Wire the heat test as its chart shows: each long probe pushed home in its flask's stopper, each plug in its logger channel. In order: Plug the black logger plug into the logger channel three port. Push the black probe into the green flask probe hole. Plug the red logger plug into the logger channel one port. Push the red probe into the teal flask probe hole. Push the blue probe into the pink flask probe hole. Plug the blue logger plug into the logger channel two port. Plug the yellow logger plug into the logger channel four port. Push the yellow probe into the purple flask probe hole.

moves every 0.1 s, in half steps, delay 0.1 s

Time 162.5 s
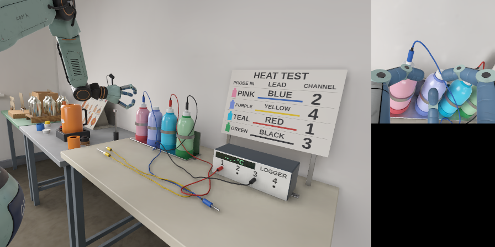C512 R435525502577514563560520423033t500475633i521512632m479512632e396448412

R546522412518544543500
R548520414520546543500
R550520416522548541500
R549520420524550537500
R549522424525552533500
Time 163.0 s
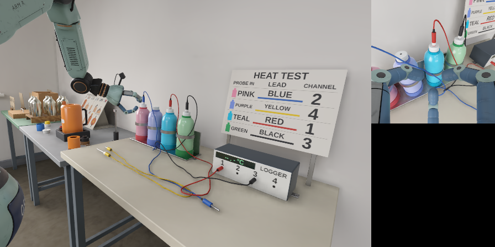C512 R448531477586537534512551415033t500475633i521512632m479512632e400438405

R549522426527552533500
R551522428527554531500
R551520428529556527500
R549520430529556525500
R549520432529556523500
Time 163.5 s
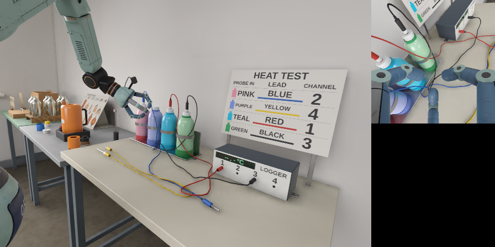C512 R461537457583556504458567439033t500475633i521512632m479512632e407434400

R549520434529556521500
R547520436529558519500
R549520436529560517500
R549520438527560515500
R547520438527560513500
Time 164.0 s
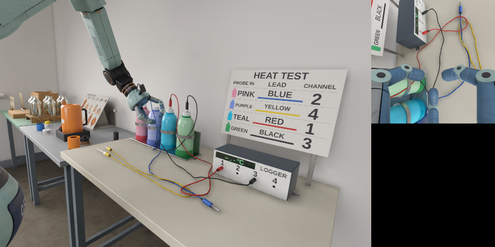C512 R474543439567572481426566491033t500475633i521512632m479512632e418432395

R545520438528560511500
R547520438528562509500
R547520440526562509500
R547522442526564507500
R545522440526564505500
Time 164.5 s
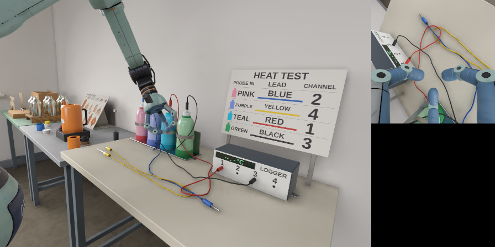C512 R486549422544584469432554550033t500475633i521512632m479512632e429432389

R545524440526562503500
R545522440524564503500
R545524442524564503500
R545524442524564501500
R545524442522564499500
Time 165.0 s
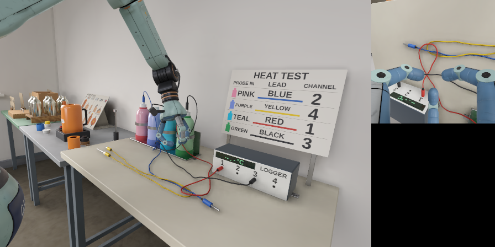C512 R497555406522593470475535590033t500475633i521512632m479512632e441434382

R545524442520564499500
R545528442522566499500
R543530442520564499500
R545532442520564497500
R542534444518564497500
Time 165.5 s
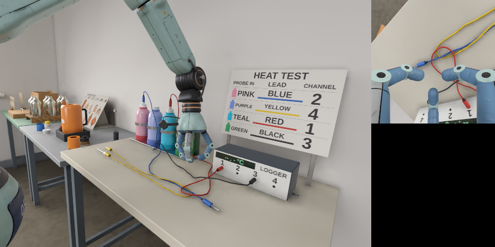C512 R509563391507598480533517593033t500475633i521512632m479512632e453438373

R538534448516558497500
R532532457514546497500
R523528469510536496500
R517528477506526498500
R511524484504516498500
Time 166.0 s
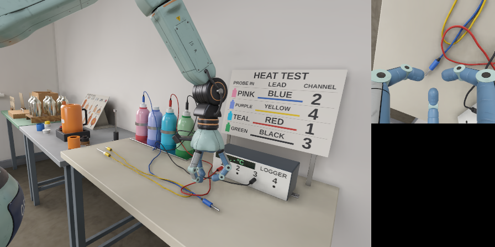C512 R518571380502600491572505570033t500475633i521512632m479512632e463443365

R506520492502508500500
hold
hold
hold
hold
Rt500502503i492496502m508495502
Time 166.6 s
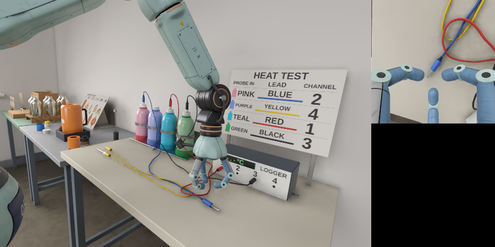C512 R519575378502600492575504566033t500475633i521512632m479512632e465446364

hold
Ri492495503m508495503
Rt500500502i492495502m508495502
Ri492495501m508495501
Ri492495501m508495501
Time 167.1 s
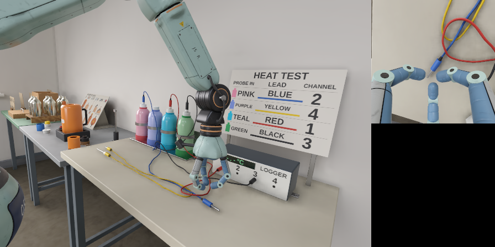C512 R519575378502600492575504566017t500477636i511507636m489507636e465446364

Rt500499502i492495501m508495501
Ri493496501m507496501
Ri496498502m505498502
Rt500499501i498500503m502500503
Ri499501504m501501504
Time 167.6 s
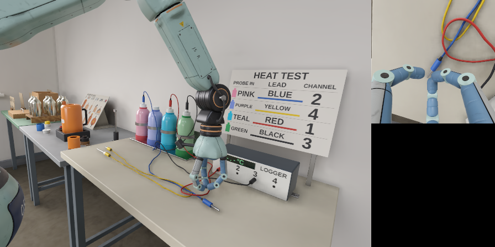C512 R519575378502600492575504566009t500476639i507502641m494502641e465446364

Rt500499501i500502504m499502504
R500502500t500501500i499501501m501501501
R502506504t500498502i501501502m499502502
R502510508502500498500t500496504i501501502
R503514512
R505520516t500496504
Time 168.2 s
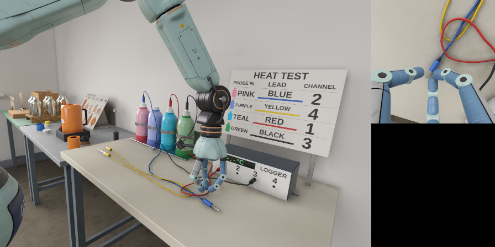C512 R519576379502600492575504566014t500474641i508504646m492505646e466447364

R505530516t500495503
R503534514t500495503
R502532510
R502524504
R500516502
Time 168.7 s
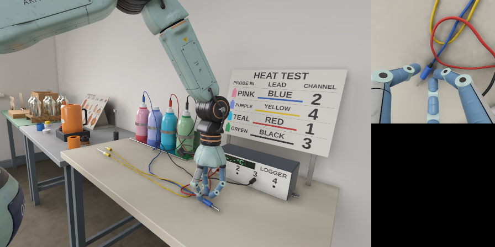C512 R520583383502600492575503566019t500467646i508505647m492505646e468453367

R500510500
R500506500
hold
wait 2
Rt500503502i498499500m501499500
hold
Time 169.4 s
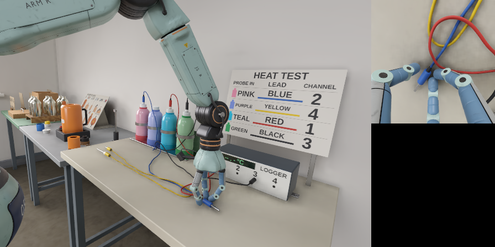C512 R520586383502600493575503566020t500466647i508505647m492505646e469455368

Rt500504502
Rt500505501
Rt500506500
Rt500507499
Rt500508499
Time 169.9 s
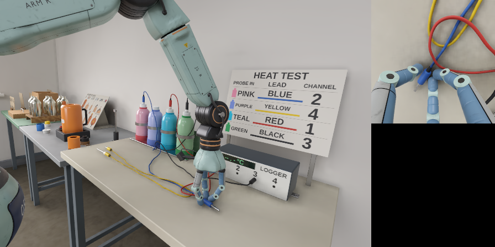C512 R520586383502600493575503566014t500472649i507504647m492504646e469455368

Rt500508499m501500500
Rt500508499
Rt500508498i500500499m502499500
Rt500509498m503497500
Rt500510497i501500499m504496499
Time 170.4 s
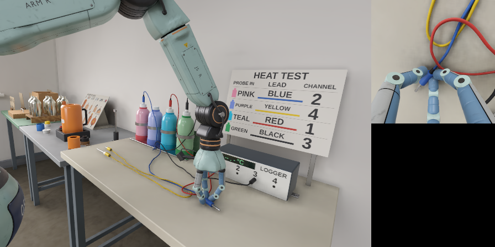C512 R520586383502600493575503566009t500481648i507505647m492506647e469455368

Rt500511495i500498498m504493497
Rt500513494i499497499m503492497
R500500500t500514493i497495498m502492497
R502496498
R504492494
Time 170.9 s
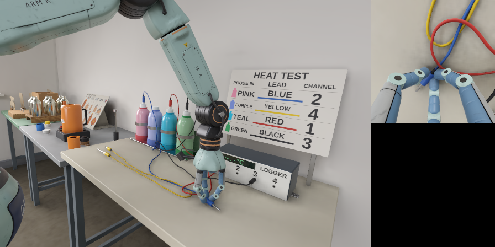C512 R520586383502600493575503566008t500484647i508506647m492507648e469455368

R511486486t500503499i499497500
R517480479t500504499i499495500
R523474469t500506498i499494500
R526470463t500510496i499493499m502494497
R523472467t500513494i499494498m502495498
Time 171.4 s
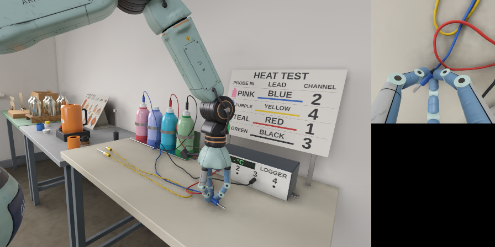C512 R524581379502600493575503566008t500483648i507504647m491506648e469453364

R517480475t500514493m501496498
R509490486t500497501i500503499
hold
hold
hold
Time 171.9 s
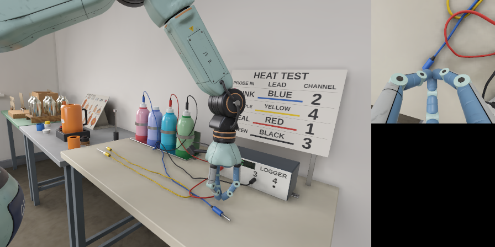C512 R528577373502600493575503566003t500488646i507503646m492502646e470451361

hold
Rt500496499i501501500m499503500
hold
Rt500495499
Rt500495499
Rt500494500
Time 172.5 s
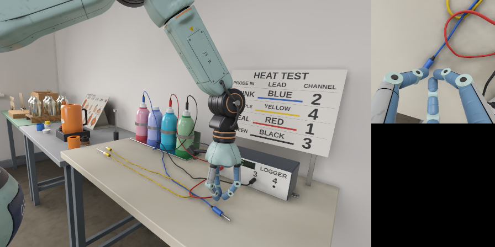C512 R528577373502600493575503566009t500482646i508504646m491505646e470451361

Rt500493500
Rt500492501
Rt500492501
Rt500491501
hold
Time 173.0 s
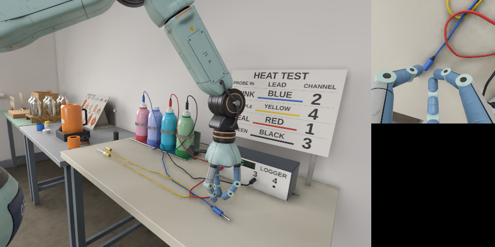C512 R528577373502600493575503566016t500471646i508504646m491505646e470451361

hold
R498506502500504500500
R498514504502508502500
R498522506502508502500
R496528506502510502500
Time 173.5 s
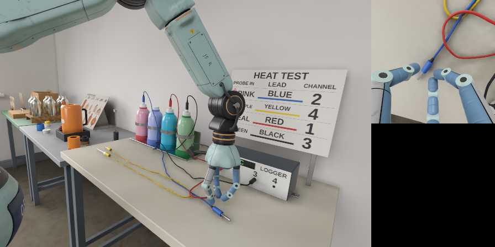C512 R527579374501600493578503563020t500466647i508504646m491505646e470452361

R496530504
R498526502500504500500
R500520500
R500512500500502500500
R500506500
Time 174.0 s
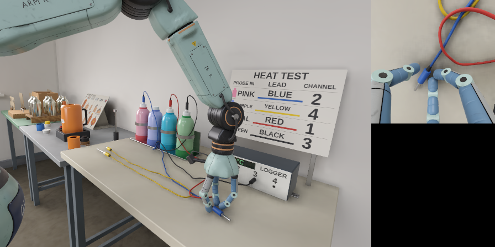C512 R527585374500600494580504559020t500466647i508504646m491505646e473456362

hold
hold
Rt500506500i499500500m502499500
Rt500503502
Rt500503502
Rt500504502
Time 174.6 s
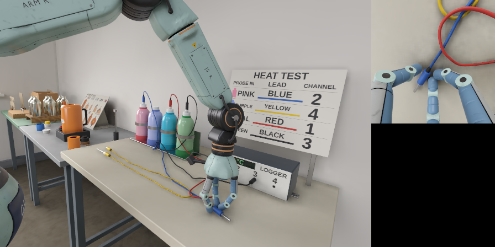C512 R527586374500600494581504559016t500470648i508504646m492504646e473457362

Rt500505501
Rt500506500
Rt500508499
Rt500508498
Rt500508498
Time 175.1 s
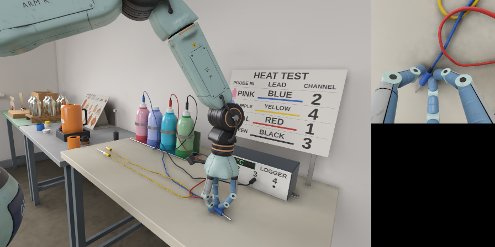C512 R527586374500600494581504559011t500477649i508505646m493504647e473457362

Rt500508498
Rt500508499m501498500
Rt500507499i499499500m502496499
Rt500508498i498498500m503493498
Rt500511496i497497500m504491497
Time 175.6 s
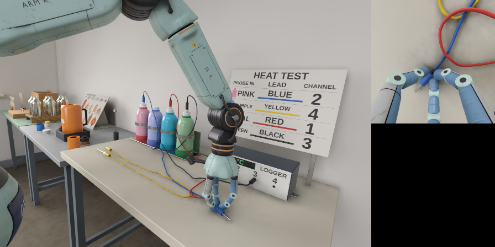C512 R527586374500600494581504559009t500482649i508505647m492507648e473457362

Rt500513494i498496500m504491496
hold
Rt500504498i500499499m501497498
Rt500507496i502499499m501496498
Rt500509495i503499499
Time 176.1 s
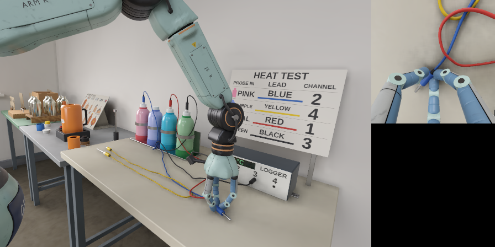C512 R527586374500600494581504559008t500483648i507505648m492507648e473457362

R500500500t500511494i503498499
R500496500t500513494i501496499
R500492500t500512495i500494499
R500488500
R500482500
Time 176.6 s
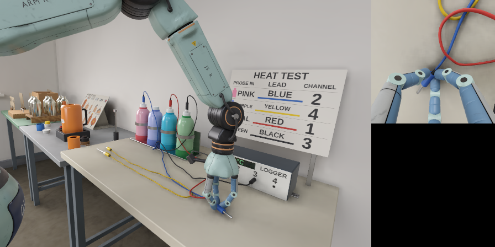C512 R527585374500600494581504559009t500486647i509506647m493509648e473456362

R500478500
R500478500
R500482500
hold
R500496500
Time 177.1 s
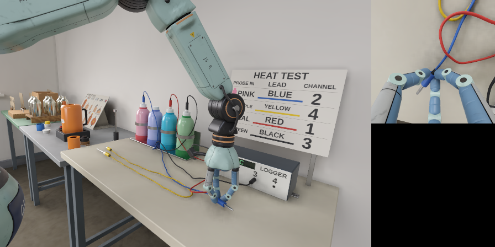C512 R527580374500600494581503559008t500486647i509506647m492509648e471453361

hold
hold
R502490502500492500500
R502482506500482502500
R502480510502472502500
R503484514502462502500
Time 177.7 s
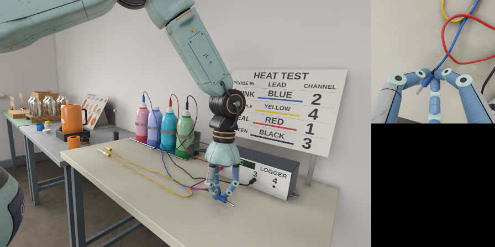C512 R527577375500600494575504566008t500486647i509506647m492509648e470451361

R505486518502450504500
R505488522502444504500
R505492524502440504500
R507494524502440502500
R507496524502440502500
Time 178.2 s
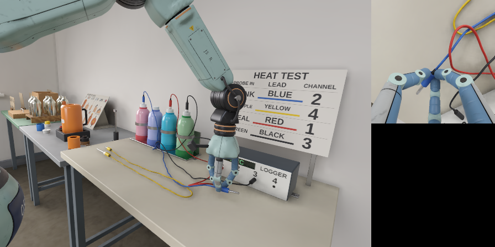C512 R528574381500600496534504594008t500486647i509506647m492509648e469451363

R507496524502440502500
R507498526502440502500
R509500526502440502500
R511502526502442502500
R513502529502440502500
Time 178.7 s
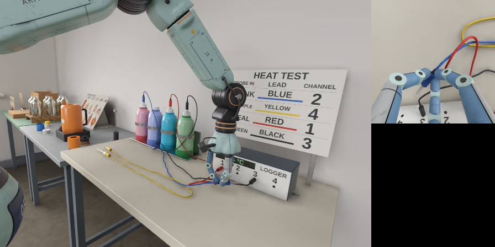C512 R530573388500600497479503598008t500486647i509506647m492509648e469453365

R513506531502440502500
R513508533502442502500
R515510533502448502500
R517514531502456500500
R517516527502466500500
